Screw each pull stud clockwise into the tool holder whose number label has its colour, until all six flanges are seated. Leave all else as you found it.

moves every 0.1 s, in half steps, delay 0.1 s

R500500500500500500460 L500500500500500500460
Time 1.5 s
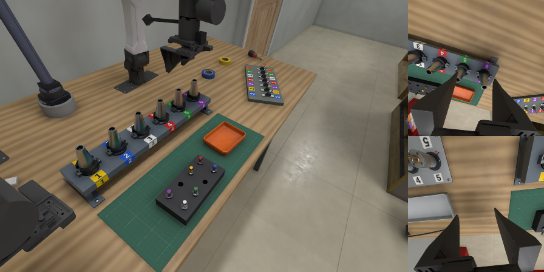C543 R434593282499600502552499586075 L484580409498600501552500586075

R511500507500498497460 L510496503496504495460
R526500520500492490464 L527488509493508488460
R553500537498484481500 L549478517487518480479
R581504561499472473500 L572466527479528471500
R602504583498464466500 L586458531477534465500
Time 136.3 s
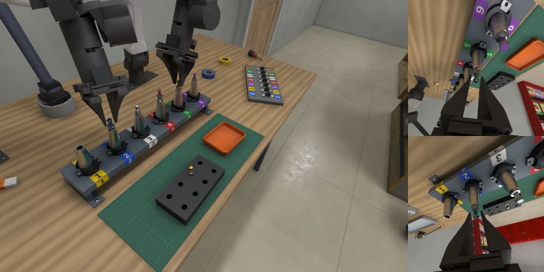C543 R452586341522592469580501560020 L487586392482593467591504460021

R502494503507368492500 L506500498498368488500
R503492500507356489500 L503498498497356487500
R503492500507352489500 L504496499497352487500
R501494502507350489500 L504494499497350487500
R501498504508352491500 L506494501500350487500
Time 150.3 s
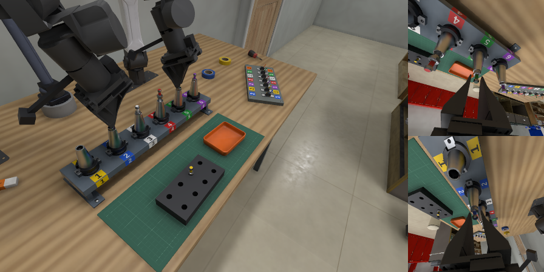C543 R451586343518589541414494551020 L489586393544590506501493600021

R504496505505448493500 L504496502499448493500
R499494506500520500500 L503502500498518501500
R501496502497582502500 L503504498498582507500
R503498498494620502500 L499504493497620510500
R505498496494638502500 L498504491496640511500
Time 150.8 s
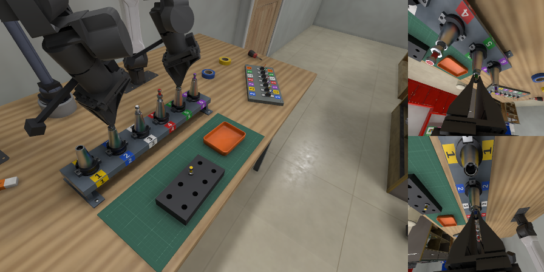C543 R452586344520589540416494554009 L490586393543590504505493600010

R505500496494646502500 L498504491495646509500
R506500495492648503500 L497502490495648509500
R505502493491650505500 L497498490494650512500
R502502493490650503500 L497498492494650512500
R502500493490650503500 L495496494494652512500
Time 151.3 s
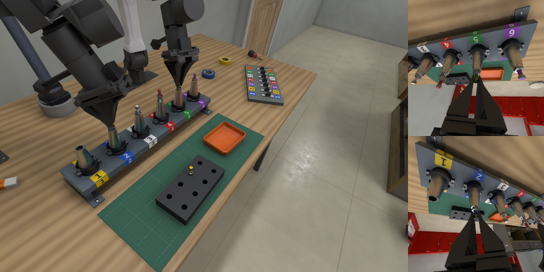C543 R452587343539592500508496600009 L489587393517593468590498543010

R499500493488650504500 L495496497494650512500
R499500493490632503511 L493496498494632512511
R501496494496558501500 L495496497497558505500
R503494495502474496500 L496498495499474498500
R506494501505404493500 L503500495499406493500
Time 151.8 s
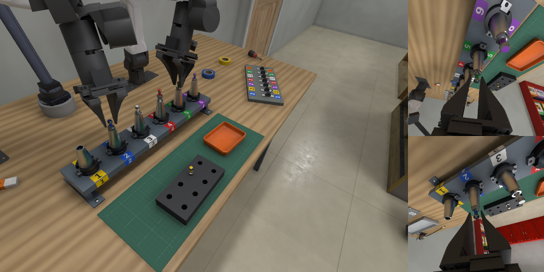C543 R452587341522592469579501561020 L487587392482593467592504461021

R504494505505368491500 L506500498498370488500
R501492502507356489500 L503498498497356487500
R503490500506352488500 L504496499497350487500
R502494503507352489500 L507496499497350487500
R501498504508350491500 L508496501499350486500
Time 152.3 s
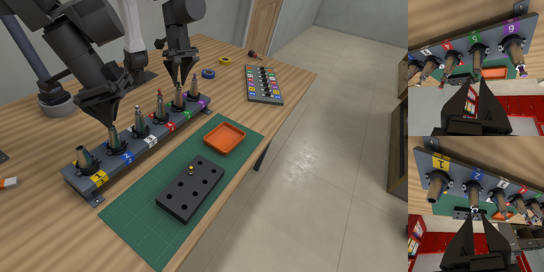C543 R452586342539592506494495600020 L489587392523593470584497554021

R499498506508352491500 L506494501499352486500
R498498504509356493500 L504494502500354487500
R504498505509366493500 L506494501499364486500
R504498505509386493480 L506494501500384487479
R501496504505448493500 L503498500499448493500
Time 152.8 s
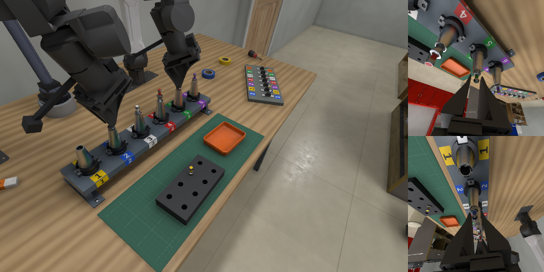C543 R451586343515589543410494544020 L490586393544589509493493600021

R501494504500518497500 L503500500498518501500
R500496503497582502500 L502502496499580506500
R502498499495620504500 L499504493497620510500
R503498498494640502500 L498504491496640511500
R503498495494646502500 L498504491496648511500
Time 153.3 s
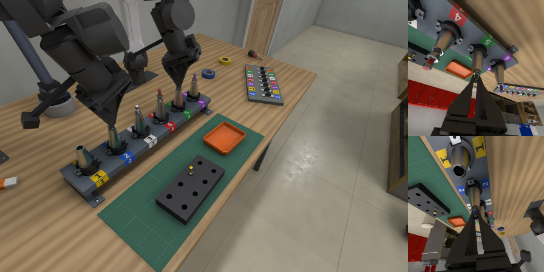C543 R452586344527590535429494570009 L490586393542591496524493597009

R503498495492650503500 L495502491496650511500
R502500493492650506500 L497500492494650512500
R501500494491650505500 L495498494494650512500
R501500494491648505500 L493496495494650512500
R498500494491648505500 L495496497494648512500
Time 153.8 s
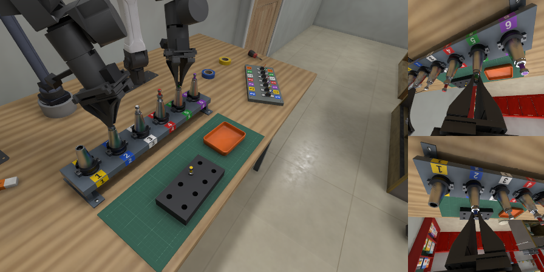C543 R452587342537592490531498595009 L488587392508593465598500521010

R496500495490638503500 L494496499494640512500
R498500497491598502500 L496496498495598509500
R500500497
hold
R502500499 L500498497498504504500
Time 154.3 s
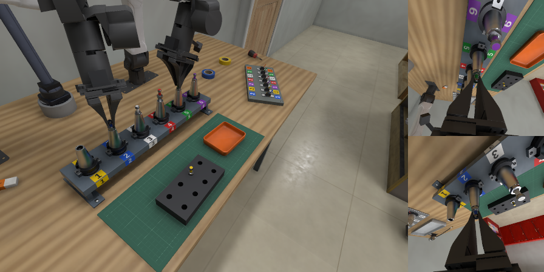C543 R452587341517592465587502549009 L487587393476592470585505448010

hold
hold
R504498499500462497511 L501498494499462498511
R504494499503422495500 L501498494499420493500
R503494500507382492500 L503500495500382490500
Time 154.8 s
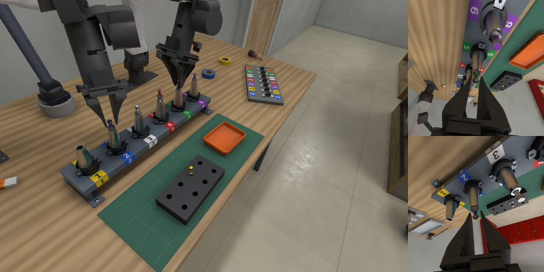C543 R452587341520592468582502557020 L488587392479592468590505456021

R501490502508362491500 L502498499500364487500
R503490500507354489500 L503496498497356487500
R504492502506352488500 L504496499497352487500
R502496503507352489500 L506496501497350487500
R501498504508352491500 L507496502500350487500
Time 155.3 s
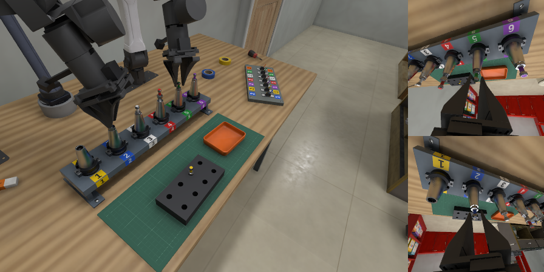C543 R452586343539592506494496600020 L489587392522593470584497554021

R501498504511354491500 L507494502499352486500
R498498504509356493500 L505494503499354486500
R504498505509366493500 L506492501499364486500
R504498505509386493479 L503494500500384487479
R502496506505450493500 L503498500499448493500
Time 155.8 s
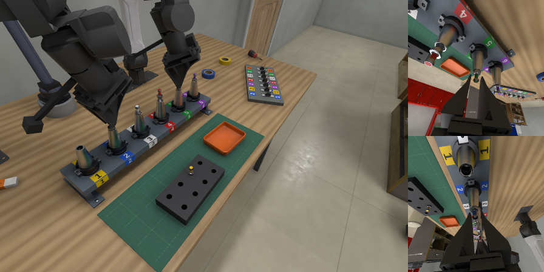C543 R452586343514589543410494543020 L490586393544590509493494600021

R501496504500518497500 L501502502498518501500
R501496502497582502500 L500504497499582506500
R503498498494620502500 L498504494497620510500
R503498498494638502500 L497504492497638510500
R503498498494646502500 L497504492496648511500
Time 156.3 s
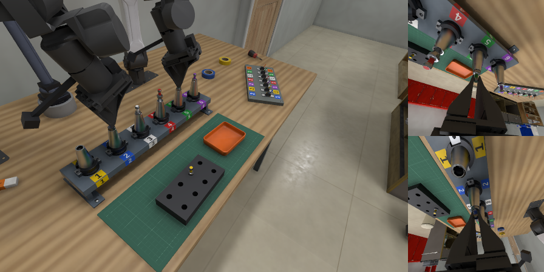C543 R452586344526590535429494570009 L490586393542591496524494597010

R502500496492648503500 L497502492496650511500
R501502494491650505500 L497500492496650511500
R501502494491650505500 L495498494496650511500
R499500496491650505500 L495496497496650511500
R496500495491646505500 L493496498497648512500
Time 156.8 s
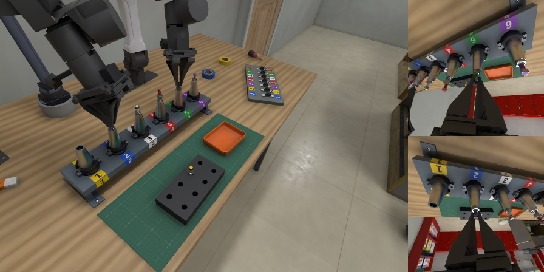C543 R452587342537592490531498595009 L488587392508593464598500521010

R496500495491632505511 L494496499496634511511
R499496496497558500500 L495498497497560505500
R500494497502474496500 L498502497498476497500
R503494500505404493500 L502502496499406493500
R501494504507368492500 L503500498500370490500
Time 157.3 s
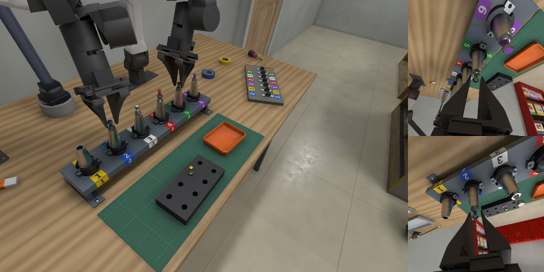C543 R452587342527592473571500571020 L488587392487593465596503473021

R501492502507356489500 L503496498498356488500
R504492502506354488500 L504496499497352487500
R502496503507352489500 L506496501499350486500
R501498504507352492500 L506494501499350486500
R498498504509354493500 L506494501499352486500
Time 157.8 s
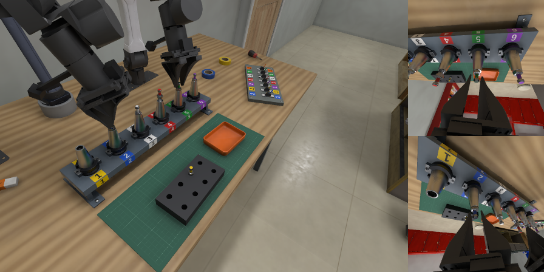C543 R452586343536591520462494592020 L489587392534592480562495579021

R498498504509354493500 L507494502499354486500
R504496505511364491500 L508494501499364486500
R505496503511386491480 L506494501500384487479
R504494505505450493500 L504496502501448494500
R502494503499520498500 L502498503498520501500
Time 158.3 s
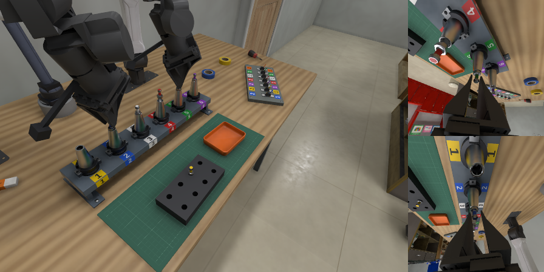C543 R452586343510588546405495530011 L490586393543589516478493597010

R501496502497582502500 L502502499498582507500
R503498498494620502500 L499502493496620508500
R505498496494640502500 L498502491496640511500
R505498496492646503500 L497502492496646511500
R505498496492648503500 L497500492496648511500
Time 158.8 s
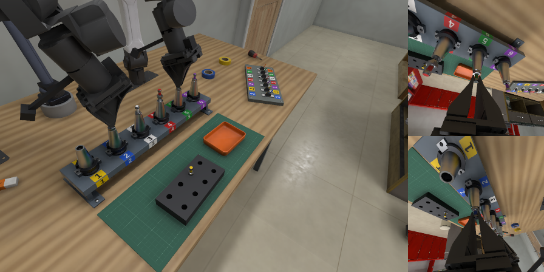C543 R452587343532591528446494584009 L490587393538592487545494589010

R503500495491648505500 L497498492496650511500
R503500495490650503500 L497496492493650511500
R501500494490648503500 L496496495494650512500
R501498494490646503500 L495496497494648512500
R498498494490632503511 L496496498494632512511
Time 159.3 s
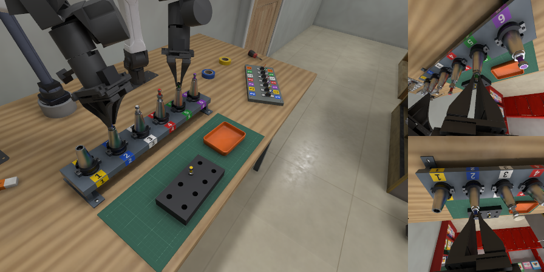C543 R452587342533593481551499586009 L488587392498593464600502499010

R501496494496560501500 L496496498497558505500
R502494496502472496500 L499500496498472497500
R506494501505404493500 L501500494499404493500
R502494503507370489500 L503500498498370488500
R503492500507356489500 L503498498498356488500
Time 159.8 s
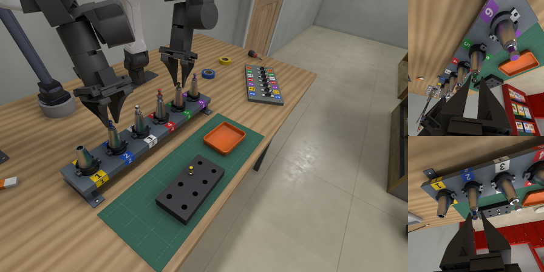C543 R452587342531593480556499583020 L488587392495593464600502492021

R503490500506352488500 L504496499497352487500
R502494503507352489500 L507494499497350487500
R501496504508352491500 L506494501500352487500
R501496504508352491500 L505492503499352486500
R500496503509354493500 L505492503499354486500
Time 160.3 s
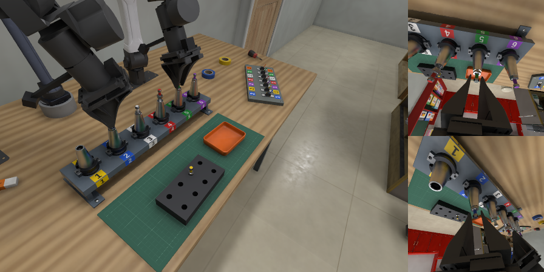C543 R452586343534591525452494588020 L489587393536592484552495585021

R502498503509364493500 L506492501499362486500
R502498503509386493479 L504494499500384487479
R501498504505450493500 L504498502501448494500
R501496504500520497500 L503500500498518501500
R501498504498582501500 L503504498499582506500
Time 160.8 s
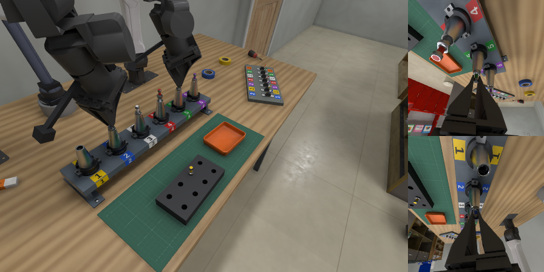C543 R452586343510589545405495530009 L490586394543589516478494597010

R503500500494620502500 L499504493497620510500
R504500499494640502500 L498504491496640511500
R506500498494646502500 L498504491496648511500
R506502495492648503500 L498502491496650511500
R506502495491648505500 L498500491496650511500
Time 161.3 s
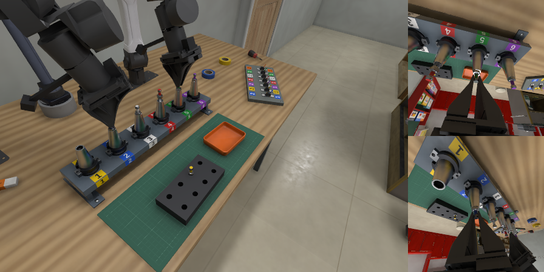C543 R452587343536591518465495594009 L489587393532592480563495577010

R503502495492650503500 L497498492493650511500
R502502493491650505500 L496498495494650512500
R501502494490648503500 L496498498494650512500
R499502493490638503500 L494498499494638512500
R501500494491598502500 L497498500495598509500
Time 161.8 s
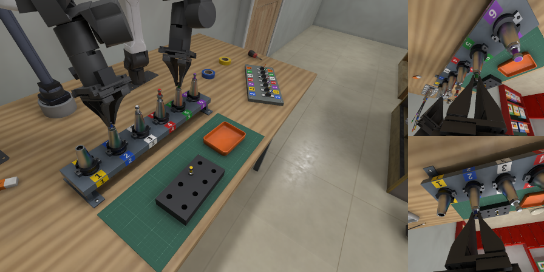C543 R452587342527593474568501574009 L488587392489593465597503477010

hold
R500502497496520501500
R502502499497508500500
hold
R502502499497504500517 L502500499498498501511
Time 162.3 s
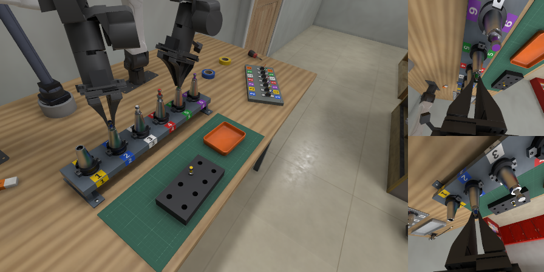C543 R452587342517592465587502549009 L487587393476592469586505449010

L500500497500464497500
L501502494501422494500
L502502496501384489500
R502500499 L503498498500364487500
R500490497496500498500 L503496498499356486500
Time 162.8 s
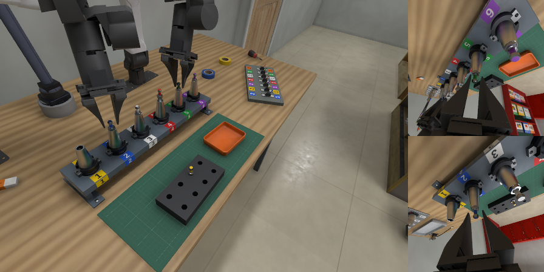C543 R452587341517592465587502548026 L488588392495593464600502493021

R499480498492498493500 L506496498497352487500
R500474500488498492500 L506496501497352487500
R500468500486500488500 L507494502500350487500
R500462497484500487500 L507492502499352486500
R502460496483500485500 L504492502500354487500
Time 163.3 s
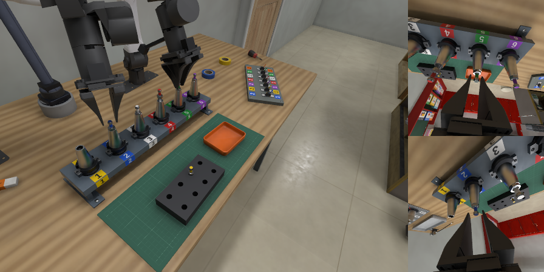C543 R452585341520589459587503549026 L489587393536592484552494585021

R502462496484500487500 L506492501499364486500
R500466497487500487500 L506494501500386487480
L504498502499450493500
L502500503498520501500
L500504497499580506500
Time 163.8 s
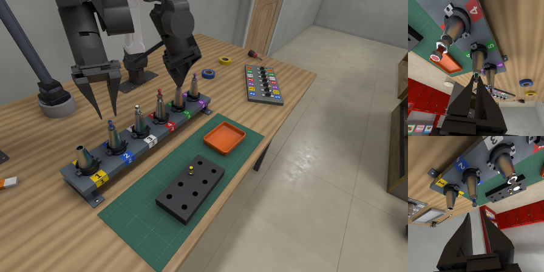C543 R452581341525584452587502549026 L490586394543589515478494597010

L498504494497620510500
L498504491497640510500
L497504492497650510500
L497502492496652511500
L495498494496654511500
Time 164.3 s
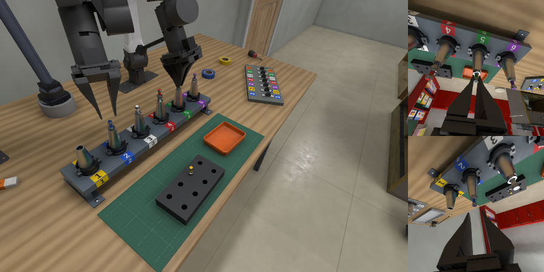C543 R452581341525584452587502549026 L489587393529593476571496570010

L493498495496652511500
L493498498496654511500
L493496498496652511500
L494496499496642511500
L496496498496600508500
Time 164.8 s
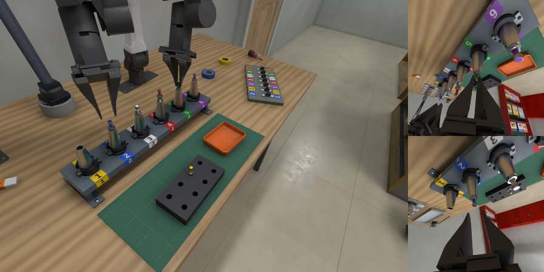C543 R452581341525584452587502549026 L488587392489593465598503478010

L499498498497554505500
hold
hold
L500500497498504501517
hold
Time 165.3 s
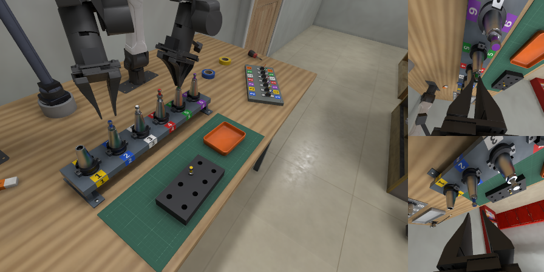C543 R452581341525584452587502549026 L487587393476592470585505448010

hold
hold
R502486499498500497500 L500498497
R513492494498492501500 L500492497
R534500488499482506500 L502486496
R563506480502464512500 L502476496
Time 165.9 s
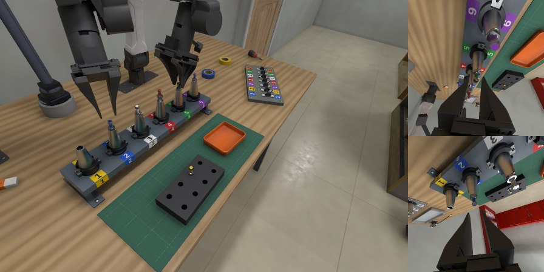C543 R452580340526584452587502550026 L487587393476592470585505447027

R593510469503450513500 L499472496498498501500
R623518461509434511500 L495474494500484500500
R643526461517424505500 L491480492501464502500
R652542466522416498500 L489480486502442499500
R647556473522414493500 L490476477498426494500
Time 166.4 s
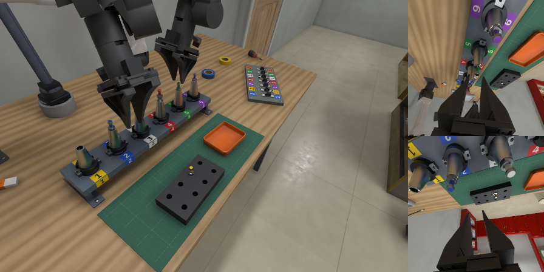C543 R471582335535588467561505579026 L487583392477592469589507455027

R629572479517414486500 L489476470495416494500
R610582487512418483500 L488480469494408492500
R588578489503428482500 L490482465494406492500
R565574489498440481500 L490484465494406489500
R541570490496458488500 L493482465496406488500
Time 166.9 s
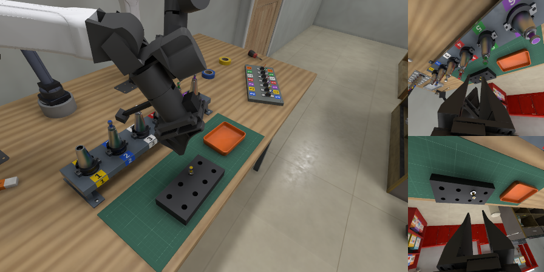C543 R496595332551586504505492600026 L485579386503592461599503514027

R523568494495474494500 L491480469499406486500
R510556497 L488478472502408486500
R502546496 L488476472501408489500
L486484473501410492500
L484492477501410494500
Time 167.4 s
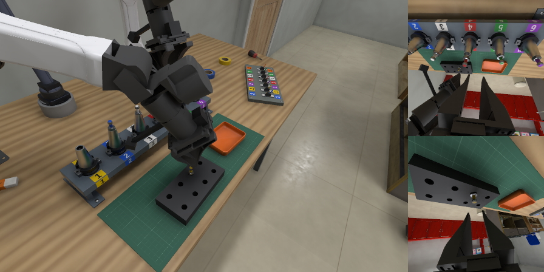C543 R502603331556582511486496599026 L483575380534590474568495574027

L484498480501416494500
L487498480498424494500
L491500482496436495500
L493502485496450495500
L493510495498468497500
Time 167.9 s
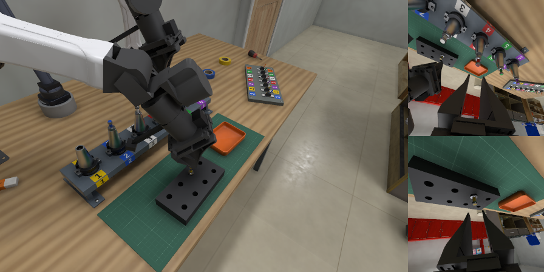C543 R502604331556582511486496599026 L480574376546589498514495599027

L494514502500482497500
L495518507503492500500
L494520512
hold
hold
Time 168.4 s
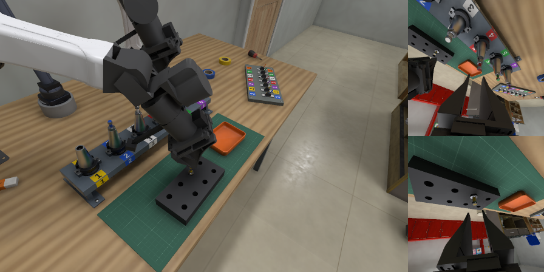C543 R502604331556582511486496599026 L479576376546589504500495600027

hold
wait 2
R500516497502496499500
R499518496502496496500
R496538498500498500500
R493550498500498503500
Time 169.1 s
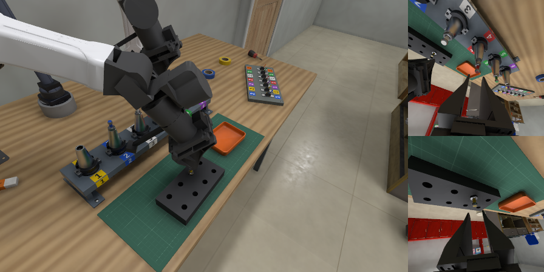C543 R502605331556582512485496599026 L479577377546589505500494600027

R499536498501498502500
R504524499
hold
R499522498
R496522498
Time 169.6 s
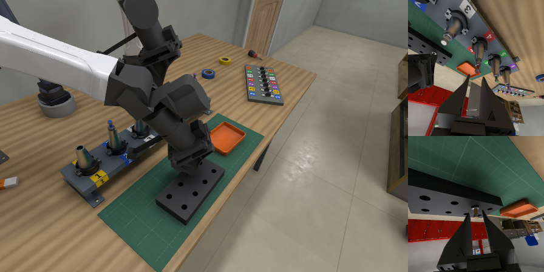C543 R502610331556582513484495599026 L479577377546589505500494600027

R496522498500500503474
R496520498
hold
hold
hold
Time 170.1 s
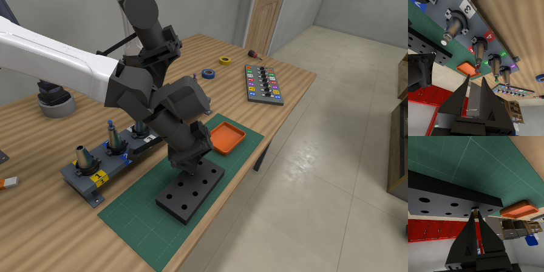C543 R502611331556582513484495599009 L479577377546589505500494600027

hold
R499486498500500500500
R500458497499500496500
R499440496
R495428497
R476426496500496497500
R450428491500494503500
R414428492499490506500
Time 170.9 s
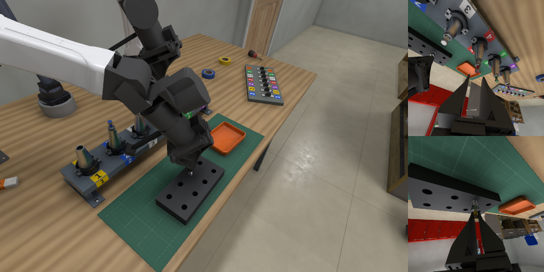C543 R501606331556582513484495599009 L479577377546589505500494600027

R386430491501486504500
R364434490500486500500
R352438487500486497500
R340438489502486496500
R335436488502486496500
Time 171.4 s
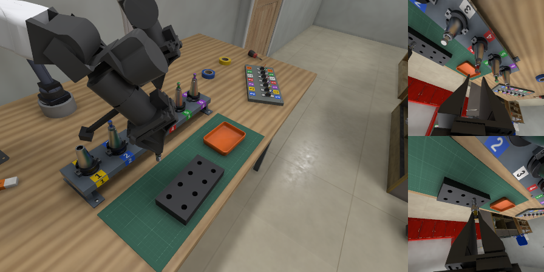C543 R479591330554582517476496597009 L479577377546589505500494600027

R342438490502486496500
R357446494502486499500
R381460498502486503500
R405472496501488504500
R438490499501492502500
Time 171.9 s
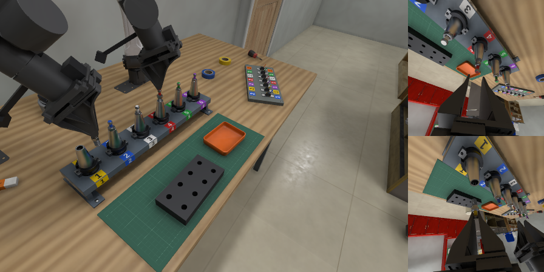C543 R447578327554581524465495594009 L479577377546589505500494600027

R466502499502494499500
R483512501
R493512501
hold
R500500500
